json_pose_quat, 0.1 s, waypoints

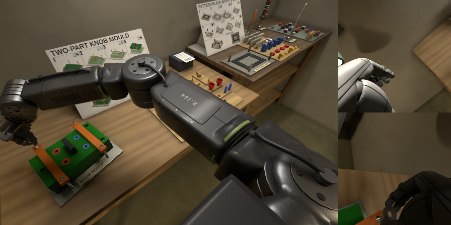R 606 120 118, 0 -1 -100, 72 70 -1, 17, tips 13 22 104, 20 51 106, 6 52 105, -8 35 48, -18 34 43. L 477 343 345, 0 0 -100, -100 0 0, 81, tips 13 10 103, 18 -89 104, 3 -90 105, -11 -90 102, -24 -88 86. Base. Head -38 46. Camera 117 -48 535, 55 -43 -72, -62 -78 0
{"right": {"position": [0.606, 0.120, 0.118], "rotation": [0.000, 0.390, 0.921, -0.006], "gripper": 0.017, "thumb": [0.013, 0.022, 0.104], "index": [0.020, 0.051, 0.106], "middle": [0.006, 0.052, 0.105], "ring": [-0.008, 0.035, 0.048], "little": [-0.018, 0.034, 0.043]}, "left": {"position": [0.477, 0.343, 0.345], "rotation": [0.001, 0.707, -0.707, 0.000], "gripper": 0.081, "thumb": [0.013, 0.010, 0.103], "index": [0.018, -0.089, 0.104], "middle": [0.003, -0.090, 0.105], "ring": [-0.011, -0.090, 0.102], "little": [-0.024, -0.088, 0.086]}, "base": [0.000, 0.000, 0.000], "head": [-0.669, 0.797]}

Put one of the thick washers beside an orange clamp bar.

{"right": {"position": [0.608, 0.119, 0.116], "rotation": [0.002, 0.392, 0.920, -0.005], "gripper": 0.002, "thumb": [0.014, 0.031, 0.102], "index": [0.019, 0.047, 0.104], "middle": [0.005, 0.047, 0.103], "ring": [-0.008, 0.035, 0.047]}, "left": {"rotation": [0.000, 0.707, -0.707, 0.000]}, "head": [-0.652, 0.797]}
